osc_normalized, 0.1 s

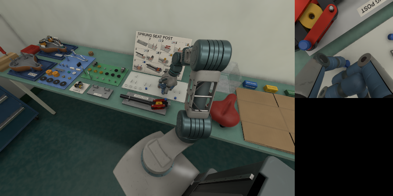R 345 -324 826, 12 24 -96, 71 -70 -9, 9, tips 0 -8 157, -14 0 122, 0 20 159, 23 0 95. Camera -3 115 1462, 47 -39 -79, -64 -77 0

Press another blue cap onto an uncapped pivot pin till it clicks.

[-0.005, -0.001, -0.004, 0.067, -0.075, 0.030, 1.00, 0.000, 0.000, 0.000, 0.000, 0.000, 0.000, 0.000, 0.000, 0.000, 0.000, 0.000, 0.000]
